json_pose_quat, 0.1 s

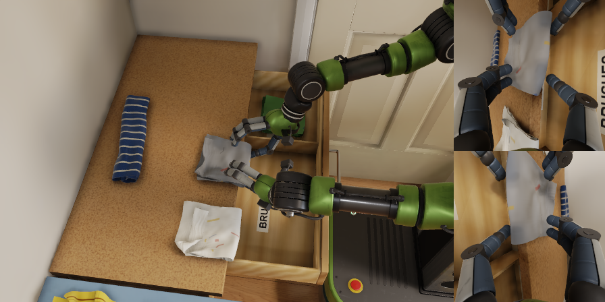R 537 -18 770, 78 37 -50, 54 0 84, 56, tips 0 -37 146, 12 36 147, -12 36 146. L 537 75 770, 71 -54 -45, -53 1 -85, 55, tips 0 37 145, 12 -36 146, -12 -36 146. Base. Camera 464 633 1697, 10 -56 -82, -99 -14 -3
{"right": {"position": [0.537, -0.018, 0.770], "rotation": [0.216, 0.544, 0.672, 0.453], "gripper": 0.056, "thumb": [0.000, -0.037, 0.146], "index": [0.012, 0.036, 0.147], "middle": [-0.012, 0.036, 0.146]}, "left": {"position": [0.537, 0.075, 0.770], "rotation": [0.156, -0.497, 0.692, -0.499], "gripper": 0.055, "thumb": [0.000, 0.037, 0.145], "index": [0.012, -0.036, 0.146], "middle": [-0.012, -0.036, 0.146]}, "base": [0.000, 0.000, 0.000]}

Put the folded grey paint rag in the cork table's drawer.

{"right": {"position": [0.542, -0.018, 0.770], "rotation": [0.217, 0.545, 0.672, 0.452], "index": [0.012, 0.036, 0.146]}, "left": {"position": [0.543, 0.075, 0.770], "rotation": [0.158, -0.496, 0.692, -0.500], "gripper": 0.056}}
